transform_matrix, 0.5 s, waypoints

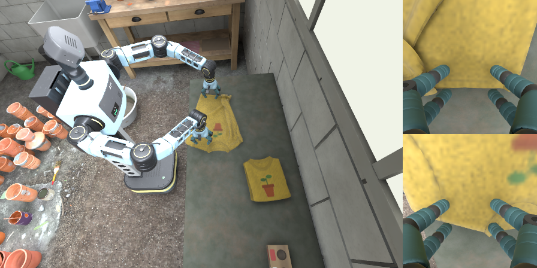R 532 -97 840, 0 0 -100, 100 -7 0, 51, tips 18 -34 131, 19 34 131, -19 34 131, -19 -34 131. L 589 233 840, -1 0 -100, -98 22 1, 51, tips 19 34 131, 19 -33 131, -19 -33 131, -19 33 131. Base. Camera 637 -617 1805, -10 50 -86, 99 1 -11
right matrix: 0.073 0.997 -0.002 0.532 0.997 -0.073 0.004 -0.097 0.003 -0.002 -1.000 0.840; gripper: 0.051; thumb: 0.018 -0.034 0.131; index: 0.019 0.034 0.131; middle: -0.019 0.034 0.131; ring: -0.019 -0.034 0.131
left matrix: -0.215 -0.977 -0.007 0.589 -0.977 0.215 -0.001 0.233 0.002 0.006 -1.000 0.840; gripper: 0.051; thumb: 0.019 0.034 0.131; index: 0.019 -0.033 0.131; middle: -0.019 -0.033 0.131; ring: -0.019 0.033 0.131
base: 0.000 0.000 0.000

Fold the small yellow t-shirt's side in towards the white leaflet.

right matrix: 0.073 0.997 -0.003 0.532 0.997 -0.073 0.002 -0.097 0.002 -0.003 -1.000 0.815; thumb: 0.018 -0.033 0.131; middle: -0.019 0.033 0.131; ring: -0.019 -0.033 0.131
left matrix: -0.215 -0.977 -0.005 0.588 -0.977 0.215 -0.001 0.234 0.002 0.005 -1.000 0.815; index: 0.019 -0.034 0.131; middle: -0.019 -0.034 0.131
